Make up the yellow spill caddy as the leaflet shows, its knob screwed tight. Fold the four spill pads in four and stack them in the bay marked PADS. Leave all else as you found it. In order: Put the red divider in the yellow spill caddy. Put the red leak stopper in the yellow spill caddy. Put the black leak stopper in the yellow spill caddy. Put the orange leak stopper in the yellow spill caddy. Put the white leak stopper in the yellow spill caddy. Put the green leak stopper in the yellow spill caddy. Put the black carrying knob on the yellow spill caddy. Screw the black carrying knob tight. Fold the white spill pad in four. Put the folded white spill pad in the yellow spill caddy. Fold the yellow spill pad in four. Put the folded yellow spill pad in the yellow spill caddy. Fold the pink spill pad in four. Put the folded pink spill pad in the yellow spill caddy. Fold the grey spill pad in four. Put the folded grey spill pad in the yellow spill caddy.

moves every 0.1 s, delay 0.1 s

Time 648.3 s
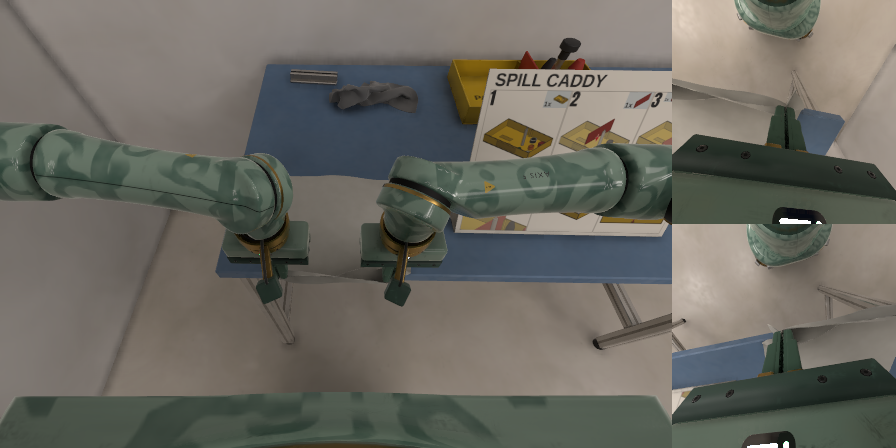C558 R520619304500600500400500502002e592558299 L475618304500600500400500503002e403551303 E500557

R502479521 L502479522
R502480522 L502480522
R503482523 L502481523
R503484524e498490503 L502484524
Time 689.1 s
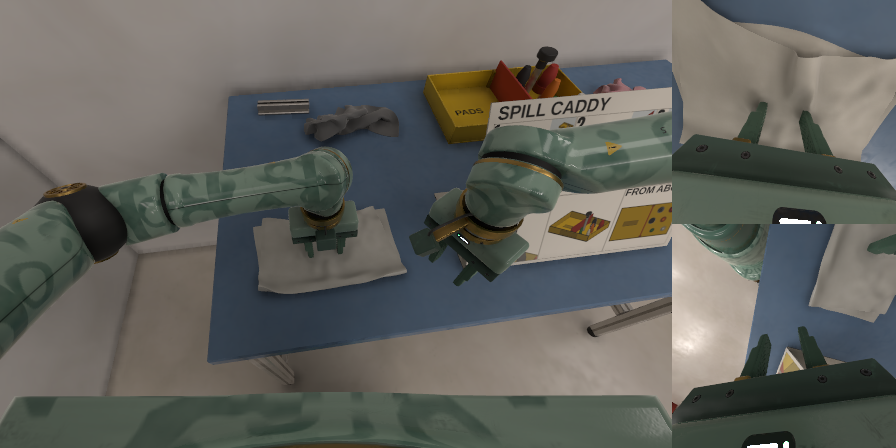C558 R540609301499600500439499580039e609533291 L494634321500600500599500513046e423575300 E500557

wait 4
R498500500500503500500 L500495500500500500492
R496501500500507500500 L500490501
R494501500500510500500 L499485504
R493501500500513500500 L499484507499500500500
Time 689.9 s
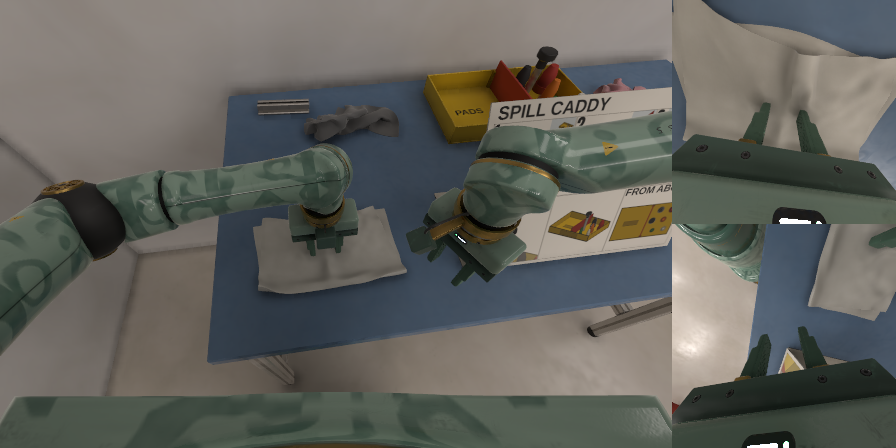C558 R540609301499600500443500582039e609534292 L494632321500600500599500513038e423574301 E500557

R491501500500515499500 L498490514496500500500
R490502501500516499500 L497497520494500500500
R490502501500516500500 L497501524494500499500
R490502500501516500500 L497501525494500499500
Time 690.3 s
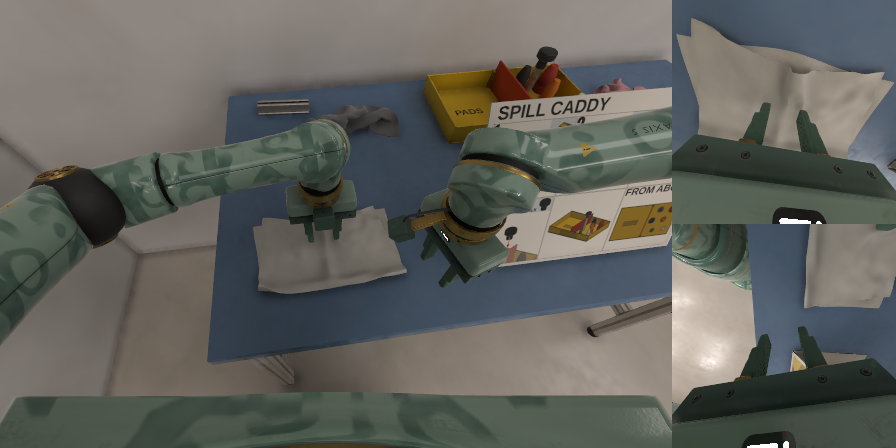C558 R536610302500600500463500593039e605536295 L493628327500600495599500513038e425571303 E500557

R491501500501517500500 L497501523494500500500
R490501500500517500500 L497501521495500500500
R490502500500516500500 L498501516496500499500
R490502500500516500500 L498501512497500499500
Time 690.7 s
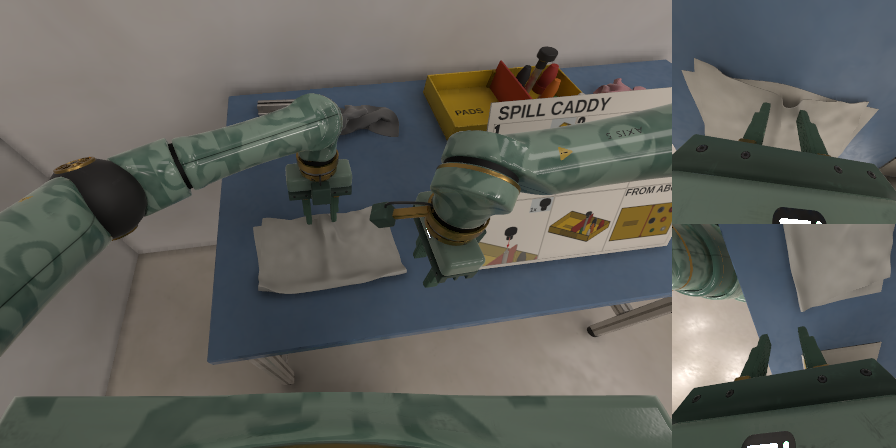C558 R532611302500600500487500599039e602539297 L492628338501599486599501513038e431569304 E500557

R490501501500517500500 L499500506
R490501501500516500500
R490502500500516500500
R490502500500516500500
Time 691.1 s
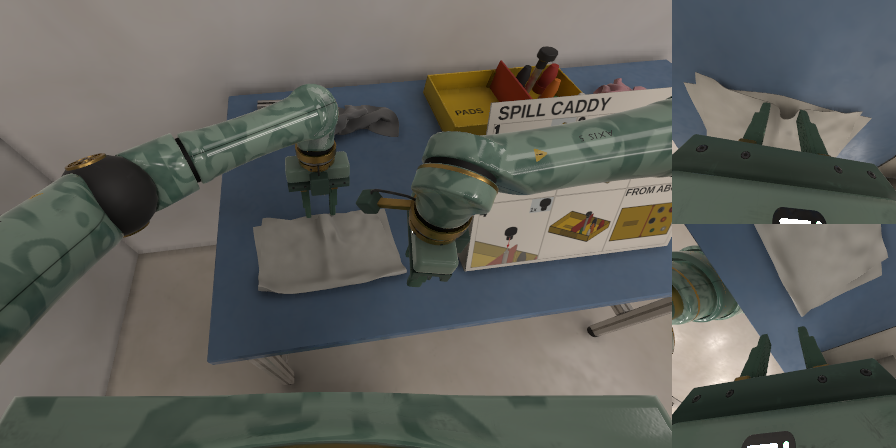C558 R527612302500600500512500599039e598542299 L492629341502598483599500513038e434568305 E500557

R490502500500517500500
R490502500501517500500
R488504501501516500500
R486506501500516500500
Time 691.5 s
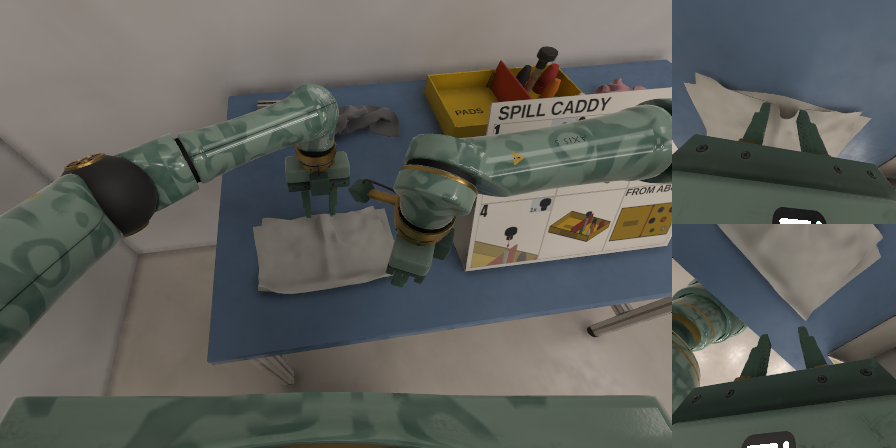C558 R523613303500600500537500593039e594546301 L492629341502599483599500513038e433568305 E500557

R485506502500516500500
R485506502500516500500
R485506502500517500500
R485507501500517500500
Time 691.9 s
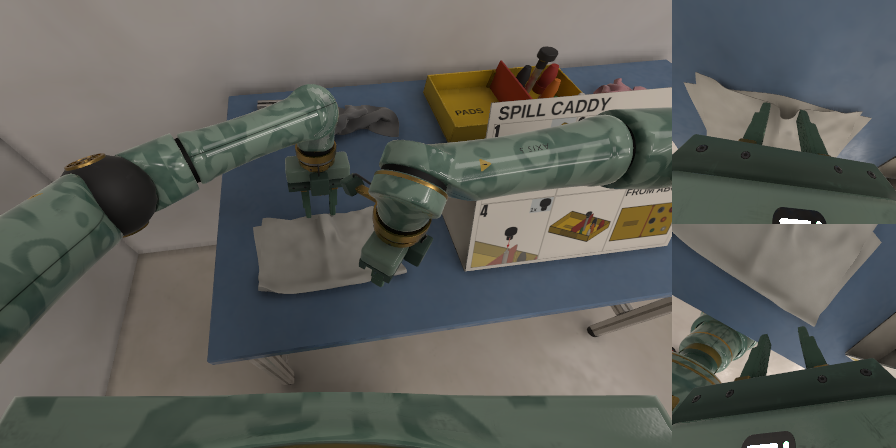C558 R517616304500600500559500581039e588550303 L492629341502599483599500513038e433568305 E500557

R485507502501516500500
R485506502501516500500
R485506502500516500500
R485507502500516500500
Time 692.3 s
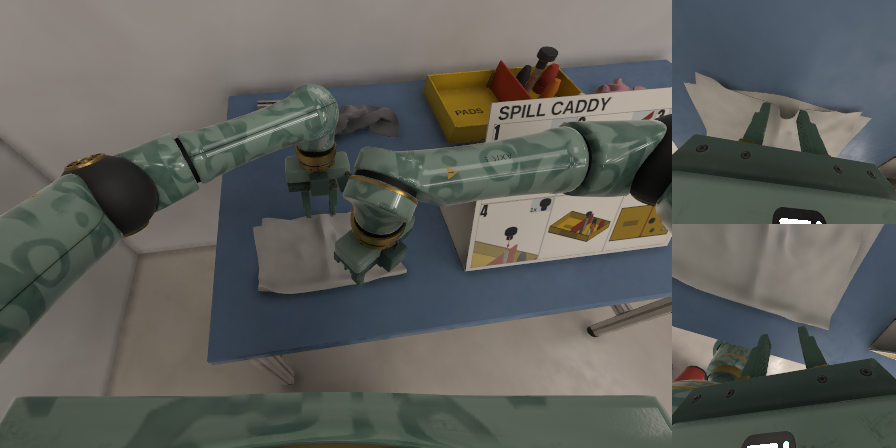C558 R510619305500600500578500563039e582555304 L492629341502599483599500513038e433568305 E500557

R485506502500516500500
R485506501500517500500
R485507501501517500500
R485507502501516500500
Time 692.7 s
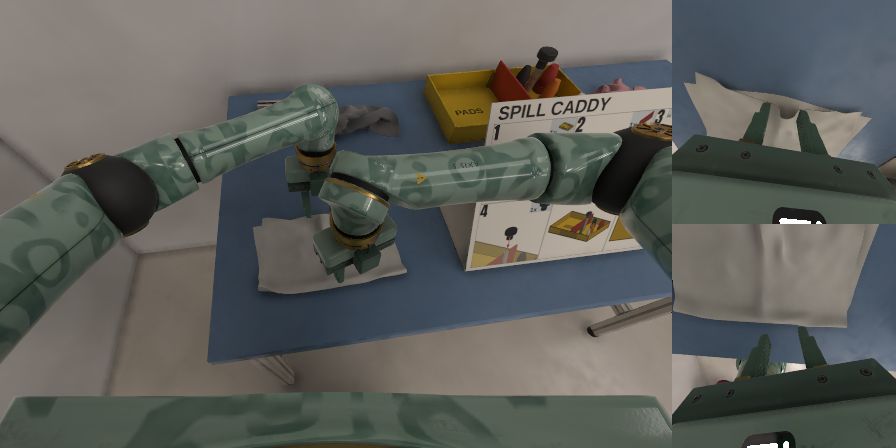C558 R503622306500600499591500542039e575560305 L492629341502599483599500513038e433568305 E500557

R486505502500515500500
R488505501500513500500
R490504501501510500500
R493503500501508500500
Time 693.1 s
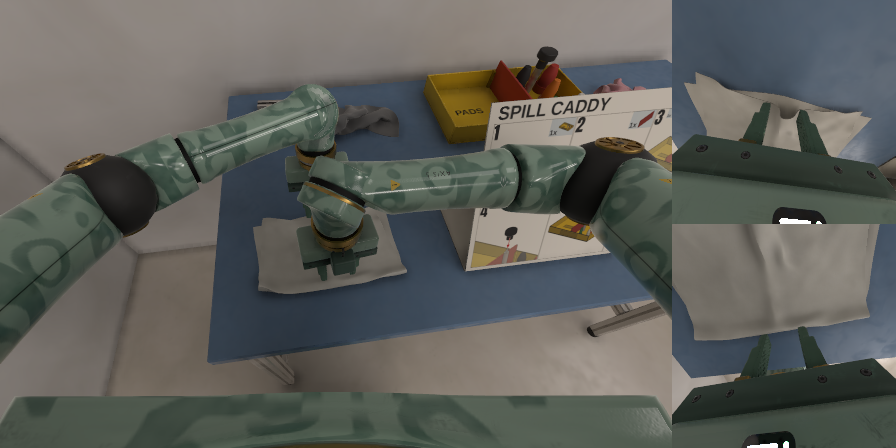C558 R497625307501600499598500520039e570564305 L492629341502599483599500513038e434568305 E500557

R496501500
R499500500500501501500
hold
hold
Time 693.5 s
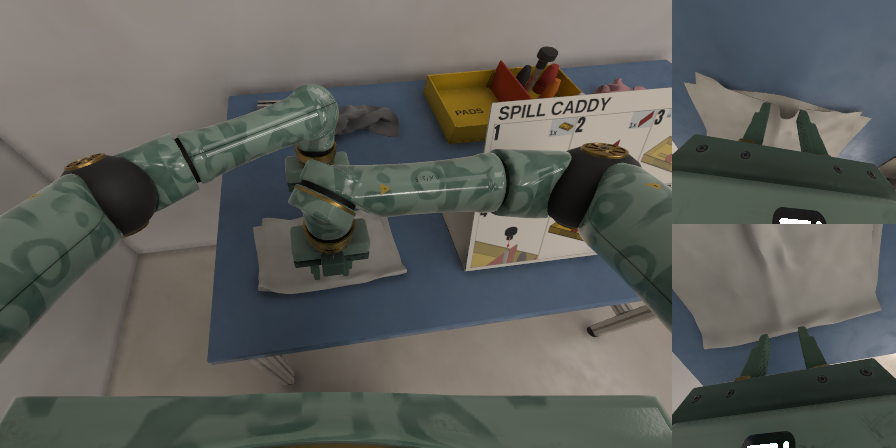C558 R495625307500600500599500513039e568566304 L492629341502599483599500513038e434568305 E500557

R499502500 L500501499
R499505500 L500503499
R499508500 L500504499
R499510500 L501505499
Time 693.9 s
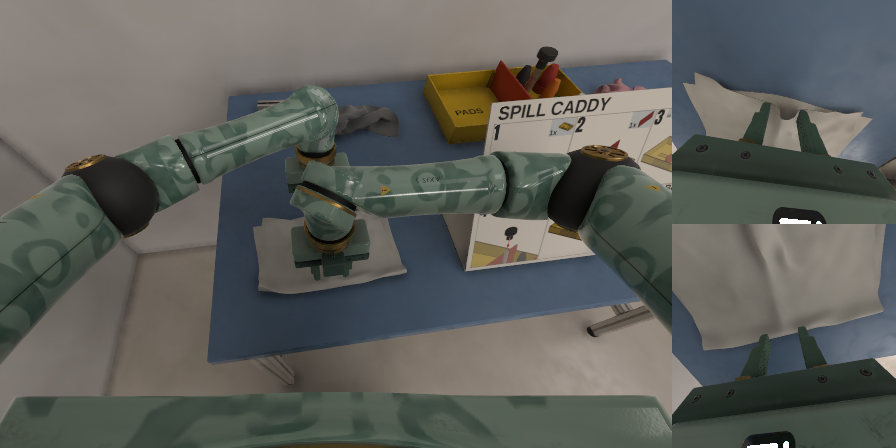C558 R495627307500600500599500513039e568566304 L492629341502599483599500513038e434569305 E500557

R499511500 L501506498
R499510501 L500506498
R499508501e497499501 L500504498
R499506500e497496502 L500503499500499500500
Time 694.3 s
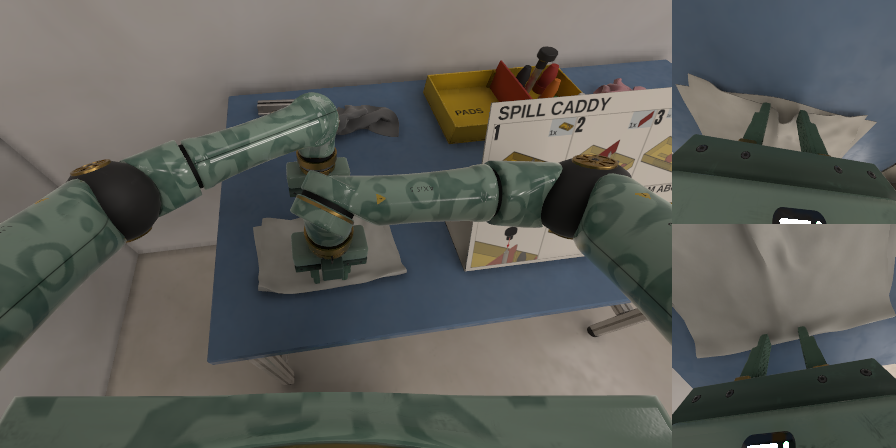C558 R495631307500600500599500513039e567569303 L492632340502599483599500513038e434570304 E500557

hold
R500501500 L500500500500500500500
hold
hold
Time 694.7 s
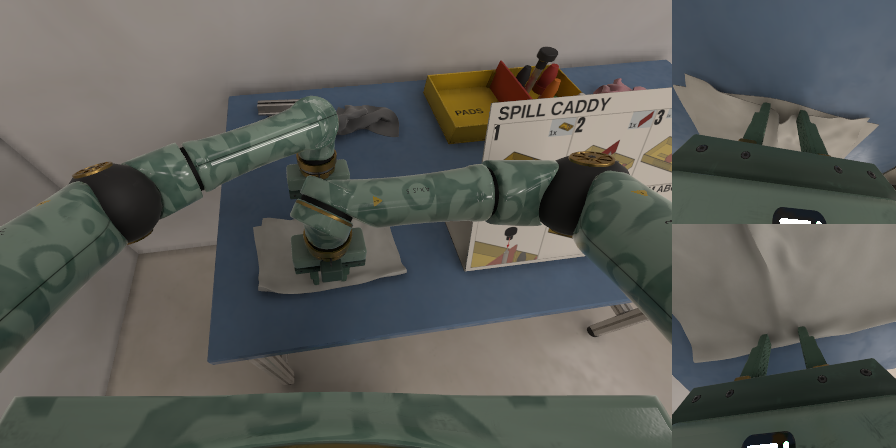C558 R495633308500600500599500513039e566568304 L492633340502598483599500513038e434571304 E500557

hold
R500500499 L500500499
R500501499 L500502499
R500502500 L500503499
R500502500 L500502499
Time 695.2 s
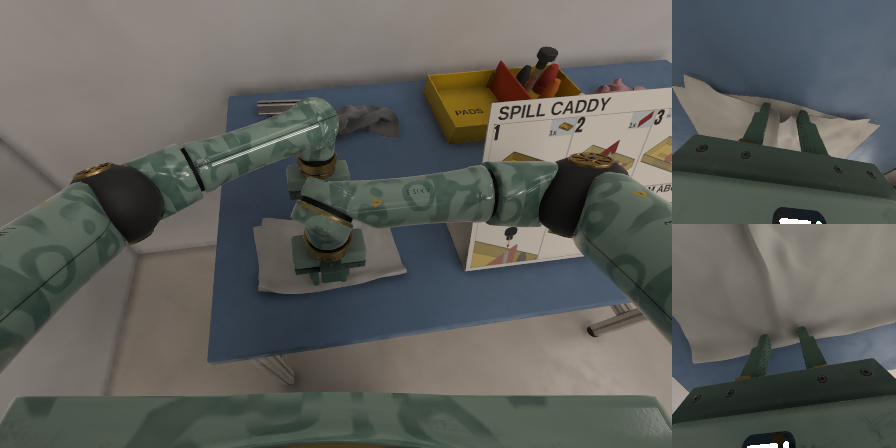C558 R495634308500600500599500513039e566568303 L492633340502598483599500513038e434571304 E500557

R500502499 L500503499
R500503499
R500503500
R500502500
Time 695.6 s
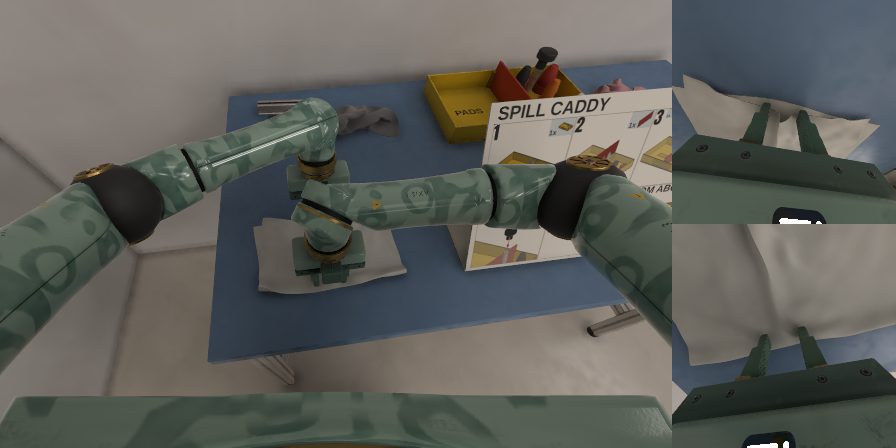C558 R495635308500600500599500513039e566569303 L492633340502599483599500513038e434571304 E500557

R500502500
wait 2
R500502500500500500490 L500503499499500500490
R500502500500500500490 L500502499499500500490
R500502500500500500490 L500502499500500500490
R501502500500500500490 L500503499500500501490
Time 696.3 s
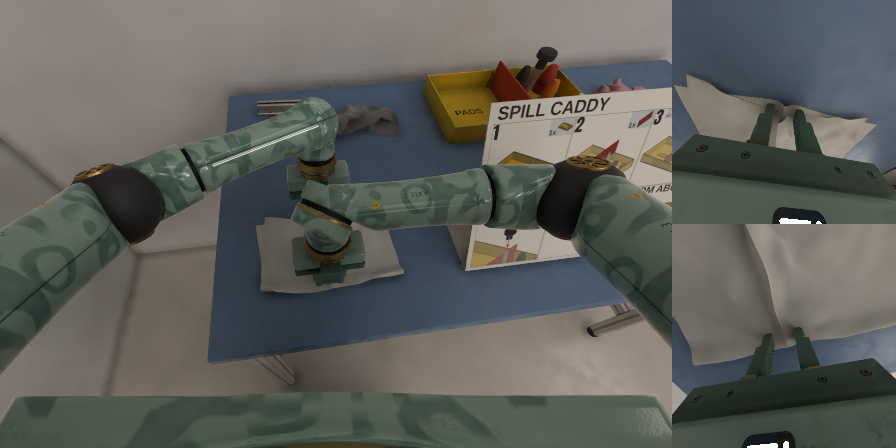C558 R494635308500600500599500513030e566569303 L492633340503598483599500513028e434571304 E500557

R501502500500500500490 L499503499500500501490
R500502500500500500490 L499503499500500500491
R500502500500500500491 L499502499499500500493
R500502499500500499495 L499503499499500500495
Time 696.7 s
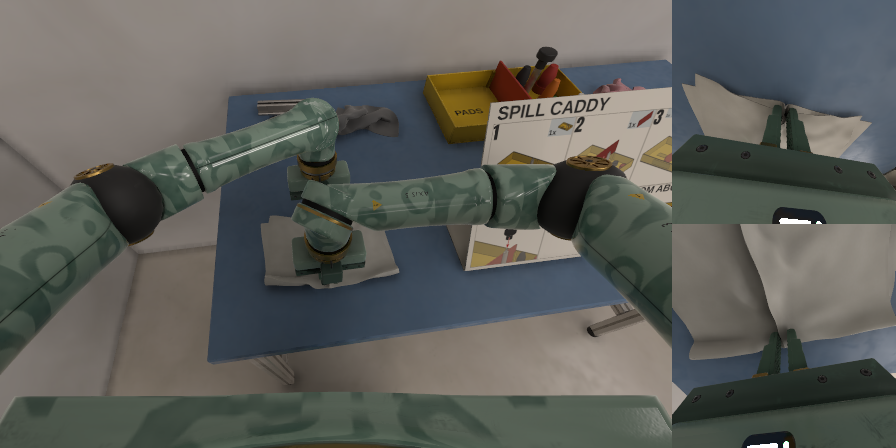C558 R494635308500600500599500513011e566569303 L492633340502599483599500513009e434571304 E500557

R500502499500500500495
hold
R501502500499500500500
L500502499500500500490
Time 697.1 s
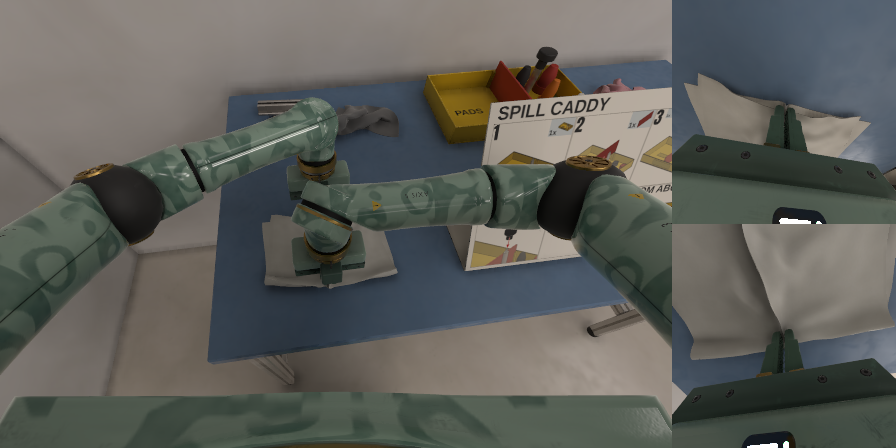C558 R494635308500600501599500513005e566569303 L492633340503598483599500513004e434571304 E500557

R500503499500500500490
hold
R501502498 L499503499
hold
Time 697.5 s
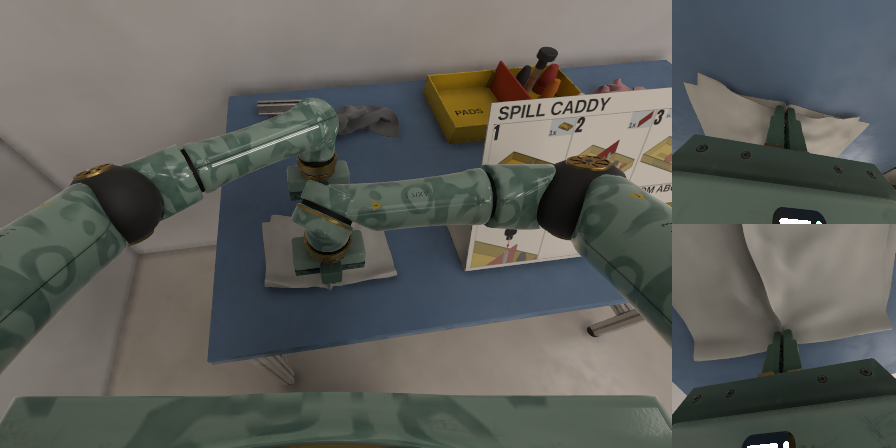C558 R494635308500600501599500513002e566569303 L492633340503598483599500513003e434571304 E500557

hold
hold
R500497499 L499497500
R500490499 L499491500
R500483499 L500483500
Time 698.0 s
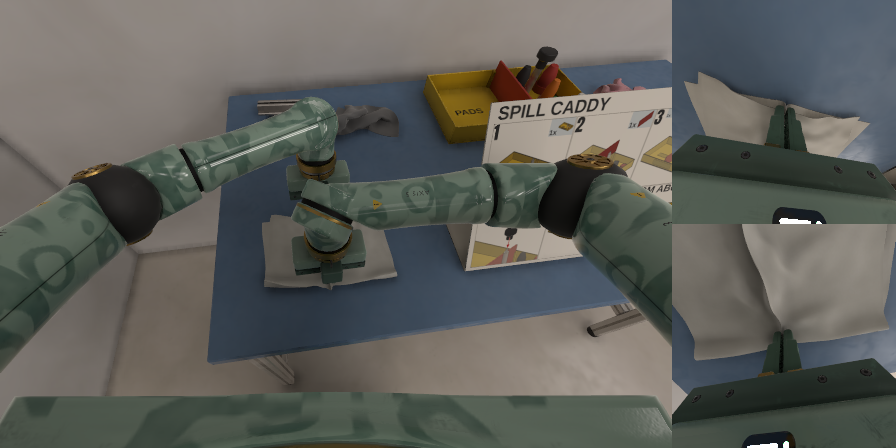C558 R494634308500600501599500513002e566568303 L492633340503598483599500513003e434571304 E500557

R501478498 L500477500
R501474498499500499500 L500472501
R500471499 L500469501
R500469499 L500468501
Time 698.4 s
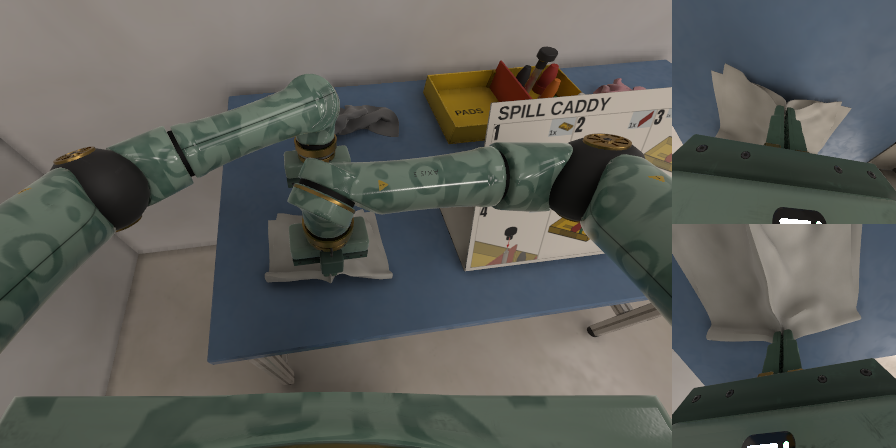C558 R495624308500600501599500513002e567563305 L492622340503598483599500513003e432567306 E500557

R500469499 L499468501
R500470499 L499468501
R500470499 L500468501
R500469499 L500468501
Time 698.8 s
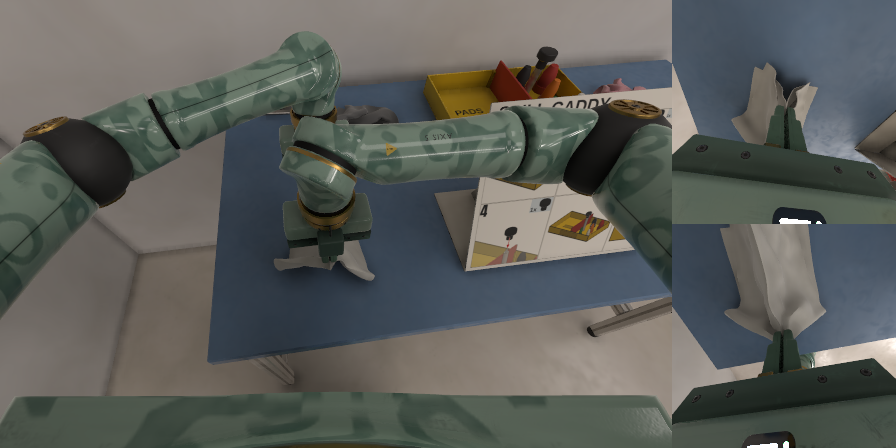C558 R495610308500600500599500513002e567555308 L492609340502598483599500513003e430559308 E500557

R500470499 L500469500
R500475499 L499473500
R500482499 L499480501
R500490499 L500489501
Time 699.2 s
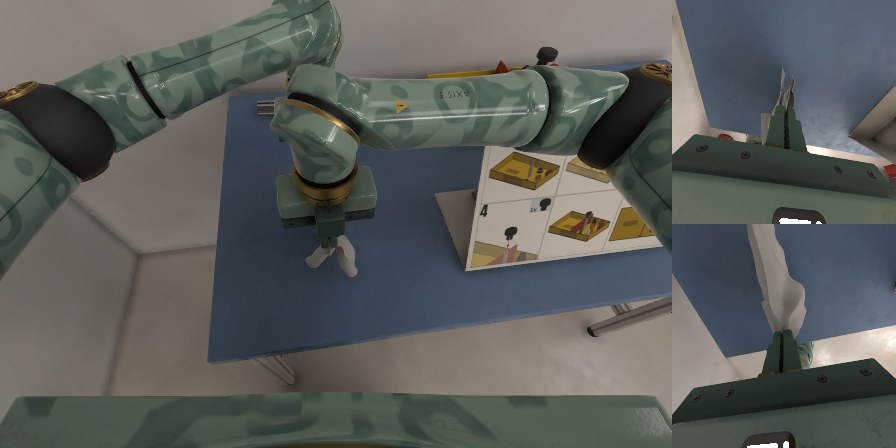C558 R495598308500600500599500513002e567547310 L492597340502598483599500513003e429551310 E500557

hold
L500498500
hold
R500501499500500500500
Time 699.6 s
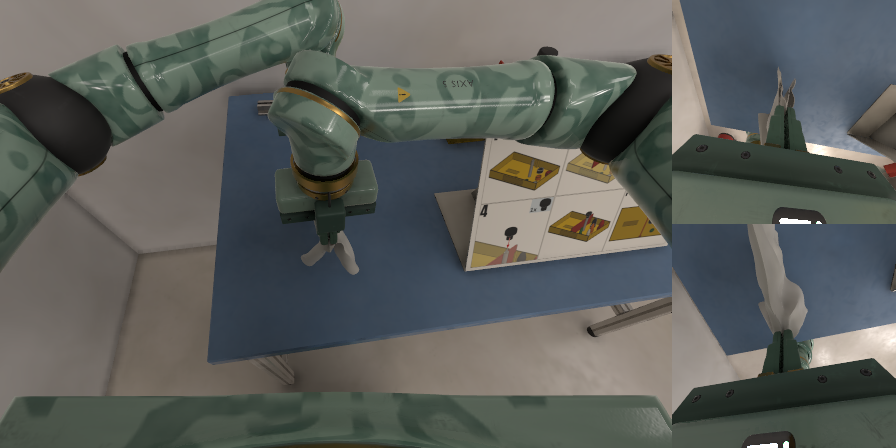C558 R494596308500600500599500513002e567545310 L492596340502598482599500513003e429549311 E500557

hold
hold
hold
hold
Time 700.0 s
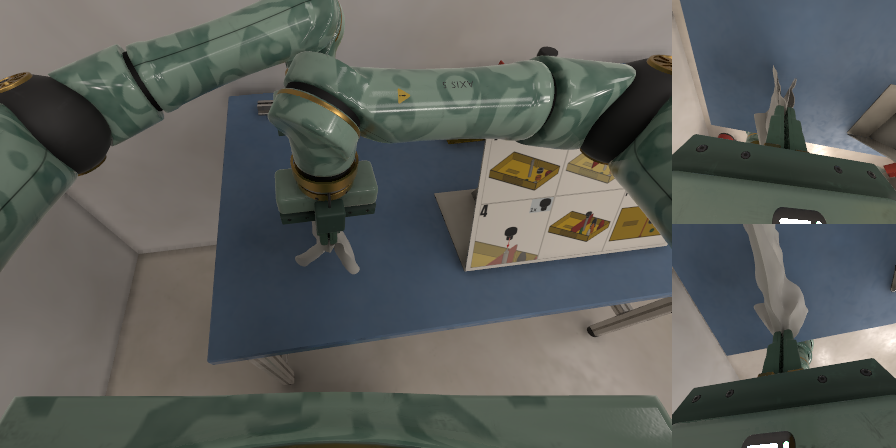C558 R494597308500600500599500513002e567545310 L492596340502598482599500513003e429549311 E500557

R501498499 L499497501
R501494499e500491499 L499492501e500491499
R500487499e500480497 L500486500501500500500e500483497
R500481498500500500500e500472496 L500479500e501477496
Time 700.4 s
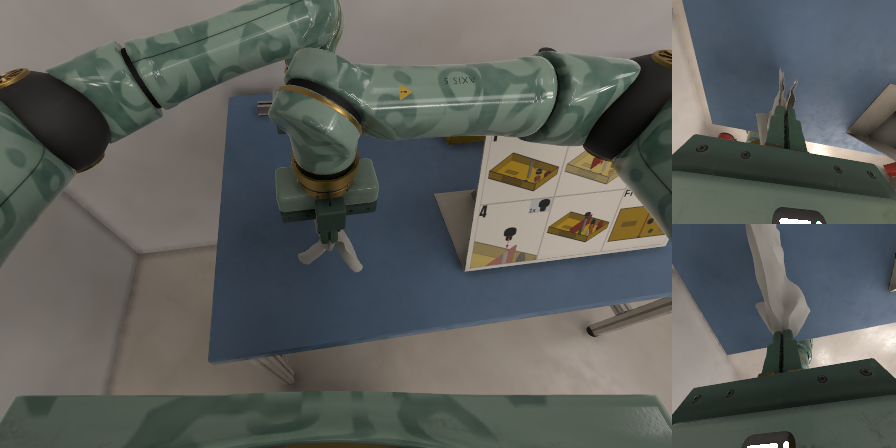C558 R495596308500600500599500513002e567545310 L492595340502598482599500513003e429549311 E500557

R500476498e500469496 L499475499e502474496
R500474499e500468496 L499473500e502473496
R500476499e500470496 L499474501e503474496
R500477499e500472496 L500476501e503476496
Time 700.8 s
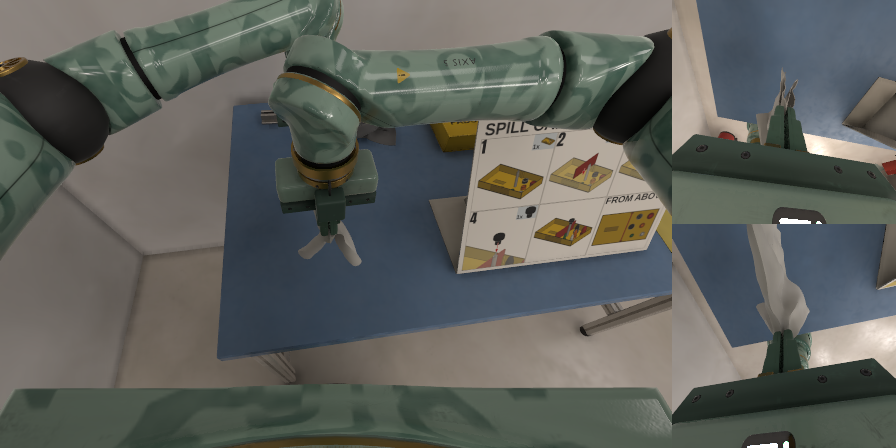C558 R495595311500600501599500513002e567541311 L492594343502598483599500513003e430548312 E500557

R500479499e500474496 L500478500e503477497
R500480499e500476497 L499479500e502478497
R500480499e500477497 L499479501e502480497
R500482499e500478497 L499481501e502482497
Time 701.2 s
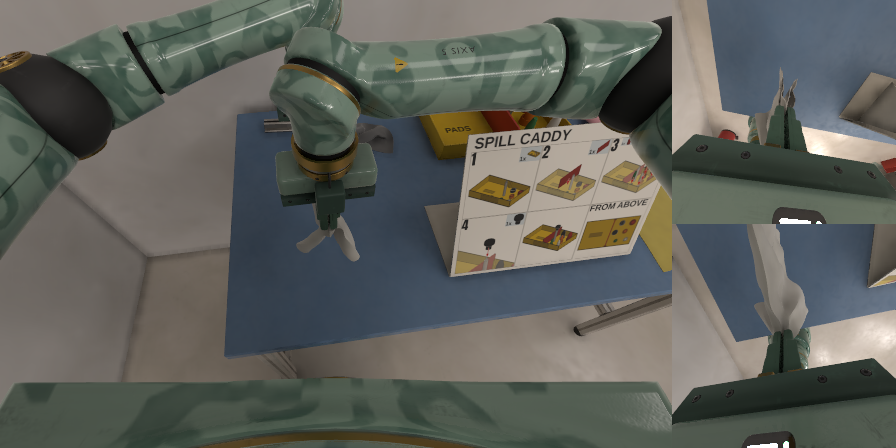C558 R494594313500600501599500513002e567539312 L492593345502598483599500513003e431546313 E500557

R500482499e500477497 L499481500e502481497
R500481499e500476497 L500480500e502479497
R500481499e500476497 L500479501e503479497
R501481499e500476497 L499480501e503480497
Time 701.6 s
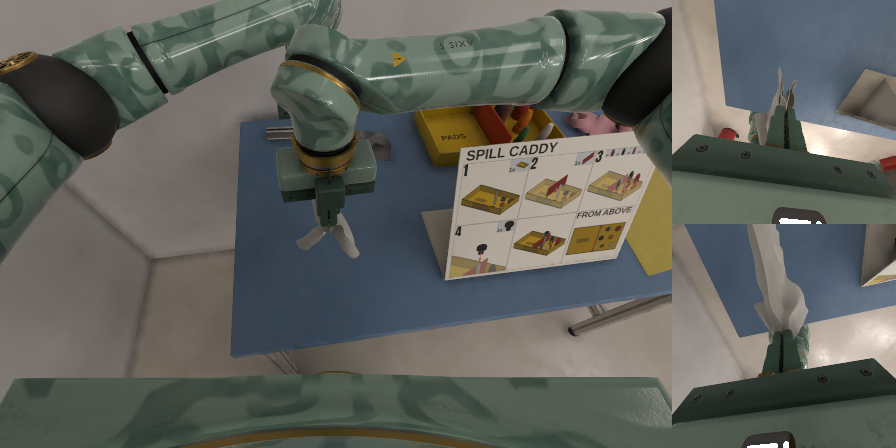C558 R495595315500600501599500513002e567537312 L492594347502598483599500513003e432547313 E500557

R500483499e500477498 L499482501e502481497
R500489499e499481498 L499488500500500500500e502486498
R500496499e500490499 L499494500
R500499500499500500500
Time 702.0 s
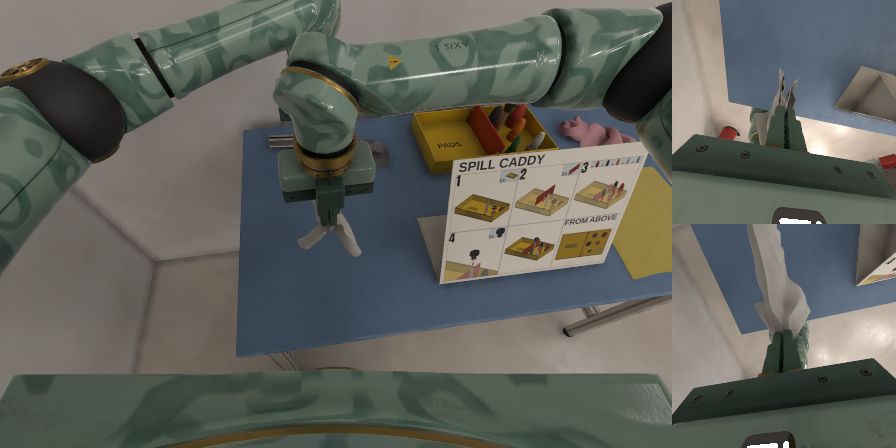C558 R495597316500600501599500513002e567536313 L492596348502598482599500513003e433548313 E500557

hold
R501500499
hold
hold
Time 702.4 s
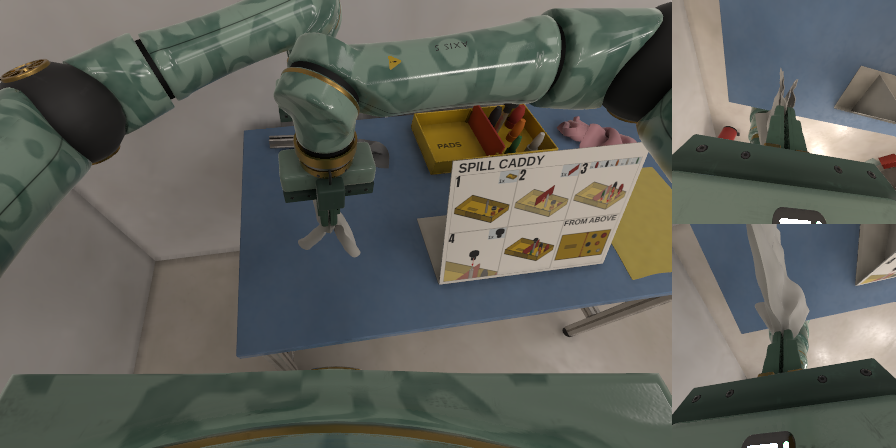C558 R495597316500600500599500513002e567535312 L492596348502598482599500513003e433547313 E500557

hold
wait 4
R500503499e499501500 L499502501e500503501
R500509499e499505501 L499508501e500510501
R500517500e499512502 L499516501e500517501
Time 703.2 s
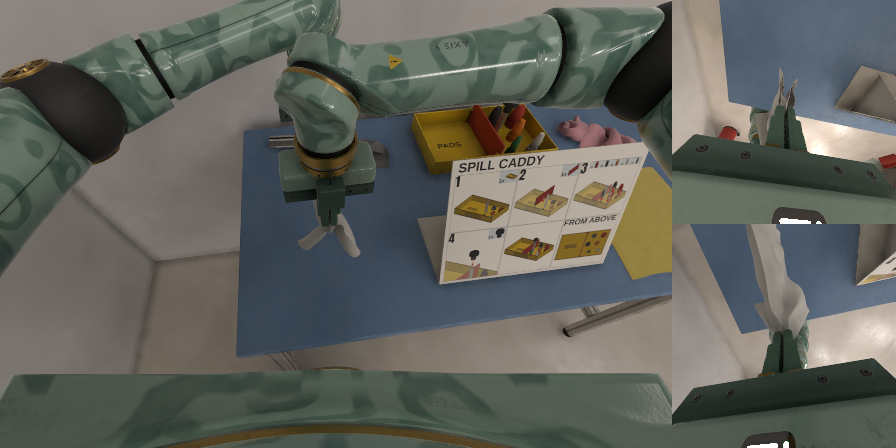C558 R495597316500600500599500513002e567535312 L492596348502598482599500513003e433547313 E500557

R500523500e499517502 L499522501e500522501
R500522499e499517502 L500521501e499521502
R500521499e499518503 L500519501e499520503
R500520499e500519503 L499518500e498520503
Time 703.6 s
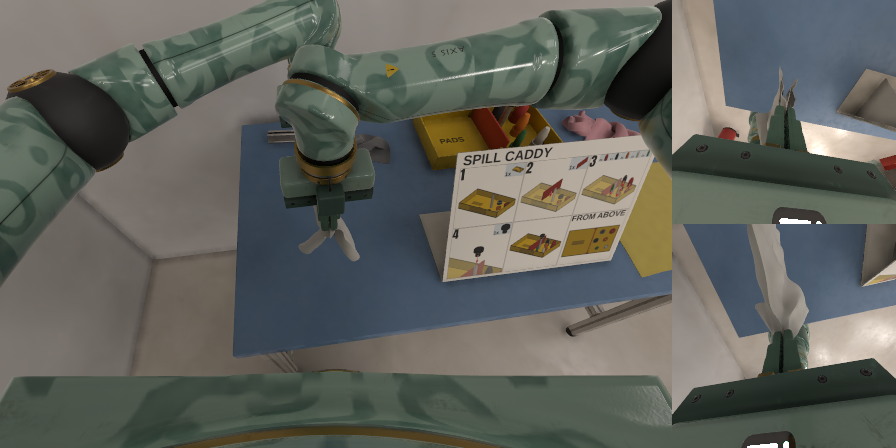C558 R495599315500600500599500513002e566534312 L492598347502598482599500513003e433549312 E500557

R500519499e500518503 L499517500e498519503
R500518499e500516503 L499517501e498517503
R500518499e500517503 L500517500e498518503
R500518499e500517503 L500517500e498518503
